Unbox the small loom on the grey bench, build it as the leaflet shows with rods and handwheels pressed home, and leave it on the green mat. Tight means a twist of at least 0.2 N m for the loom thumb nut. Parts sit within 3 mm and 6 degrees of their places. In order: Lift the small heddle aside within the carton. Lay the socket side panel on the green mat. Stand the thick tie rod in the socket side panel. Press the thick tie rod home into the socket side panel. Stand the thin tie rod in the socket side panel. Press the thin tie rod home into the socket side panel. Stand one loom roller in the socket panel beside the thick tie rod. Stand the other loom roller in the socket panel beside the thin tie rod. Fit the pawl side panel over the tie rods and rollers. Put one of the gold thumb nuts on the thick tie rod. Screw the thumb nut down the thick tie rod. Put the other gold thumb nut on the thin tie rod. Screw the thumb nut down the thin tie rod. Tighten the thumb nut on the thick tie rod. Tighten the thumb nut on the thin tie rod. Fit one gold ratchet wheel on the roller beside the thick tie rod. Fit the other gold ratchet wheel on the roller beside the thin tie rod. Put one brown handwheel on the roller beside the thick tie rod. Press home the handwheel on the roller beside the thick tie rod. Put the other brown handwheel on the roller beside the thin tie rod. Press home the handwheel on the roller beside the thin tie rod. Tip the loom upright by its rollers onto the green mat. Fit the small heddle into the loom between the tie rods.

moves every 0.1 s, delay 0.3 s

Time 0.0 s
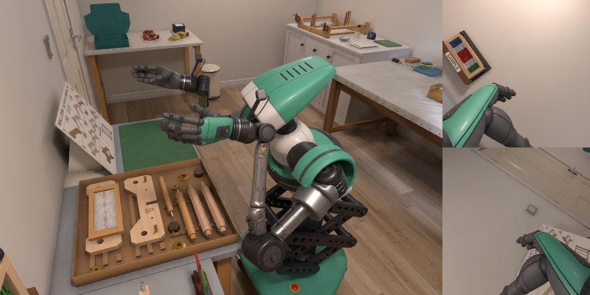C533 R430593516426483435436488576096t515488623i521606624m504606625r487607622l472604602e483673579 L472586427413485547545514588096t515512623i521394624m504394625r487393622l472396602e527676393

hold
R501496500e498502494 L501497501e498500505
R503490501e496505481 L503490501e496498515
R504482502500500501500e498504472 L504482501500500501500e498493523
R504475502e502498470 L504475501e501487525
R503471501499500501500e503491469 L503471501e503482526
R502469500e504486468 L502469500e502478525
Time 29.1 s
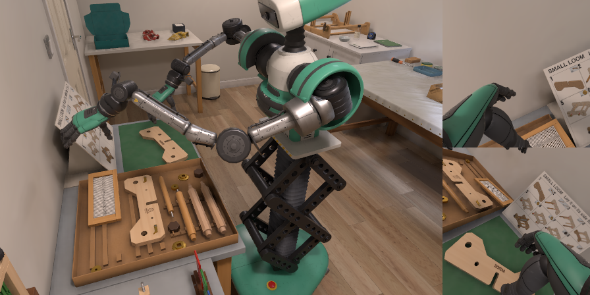C533 R437649545500600499418500443077t515501624i521593626m504592625r488593621l473591609e513577619 L396621454478595524593514533096t515514622i521395624m504392625r487392621l472396602e507611433

hold
B500499500
R501499500 B501494498
B501486495
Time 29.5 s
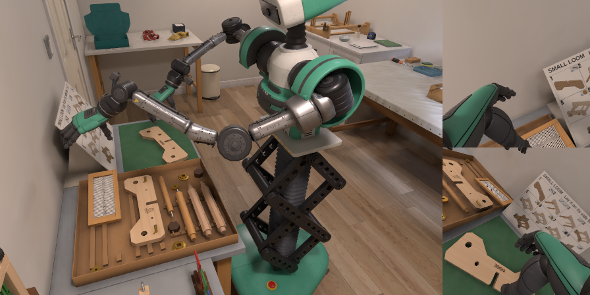C533 R437650545500600499418500443077t515501624i521593626m504592625r488593621l473591609e513578619 L396622454478595524593514533096t515514622i521395624m504392625r487392621l472396602e507612433

B502477492
B503469490
B505462488
B505455486
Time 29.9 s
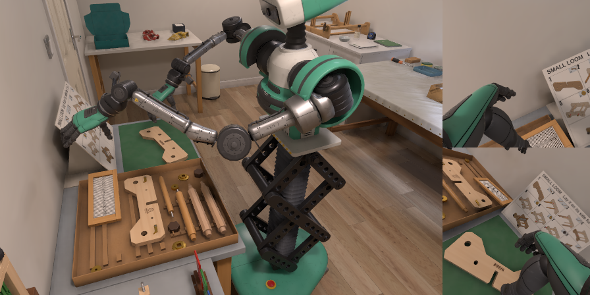C533 R437649549500600500417500444077t515501624i521593626m504592625r488593621l473591609e512578624 L395622458477594524594514532096t515514622i521395624m504392625r487392621l472396602e505612438

B505449484
B505444482
B506441480
B506438479
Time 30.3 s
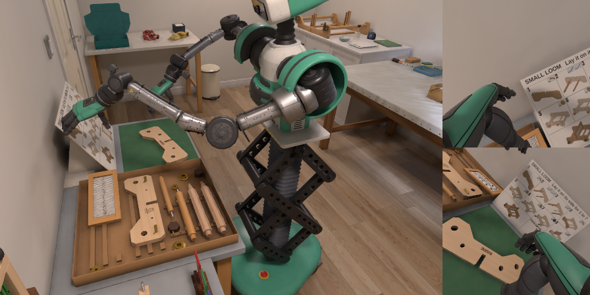C533 R431650569500600500415500447077t515501624i521593626m504592625r488593621l473591609e510578642 L386622479479594525595514529096t515514622i521395624m504392625r487392621l472396602e495612456

B506436479
B506436480
B506437480
B506439480
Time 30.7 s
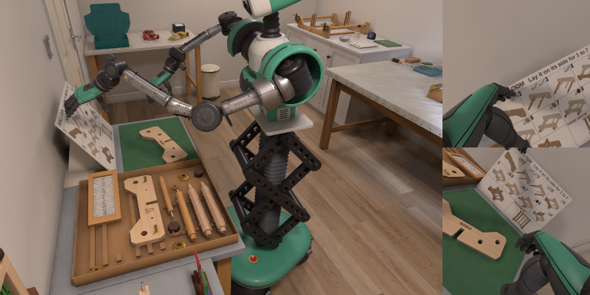C533 R426650599500600499412500452077t515501624i521593626m504592625r488593621l473591609e508577667 L376622512480595526596514524096t515514622i521395624m504392625r487392621l472396602e483612483

B506442481
B506446482
B505451484
B504458486
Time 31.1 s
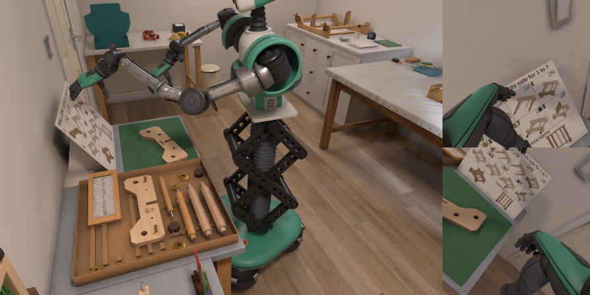C533 R421650630500600499410500457077t515501624i521593626m504592625r488593621l473591609e508577693 L367622546481595527597514518096t515514622i521395624m504392625r487392621l472396602e472612511

B503465489
B503473491
B502481494
B501490497
